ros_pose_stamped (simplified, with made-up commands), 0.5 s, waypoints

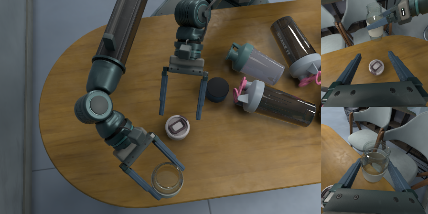R 854 355 138, 4 85 -52, 100 -5 0, 73. L 701 280 132, 73 42 -54, 49 -87 0, 80. Camera 943 400 868, -28 -21 -93, -60 80 0
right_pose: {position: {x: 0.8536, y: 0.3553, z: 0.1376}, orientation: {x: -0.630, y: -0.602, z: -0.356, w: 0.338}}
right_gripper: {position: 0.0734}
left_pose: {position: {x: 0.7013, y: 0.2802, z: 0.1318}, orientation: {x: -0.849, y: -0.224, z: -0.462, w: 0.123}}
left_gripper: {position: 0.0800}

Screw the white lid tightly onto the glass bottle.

right_pose: {position: {x: 0.8537, y: 0.3551, z: 0.1426}, orientation: {x: -0.630, y: -0.602, z: -0.356, w: 0.338}}
right_gripper: {position: 0.0634}
left_pose: {position: {x: 0.7084, y: 0.2822, z: 0.0518}, orientation: {x: -0.942, y: -0.250, z: -0.217, w: 0.060}}
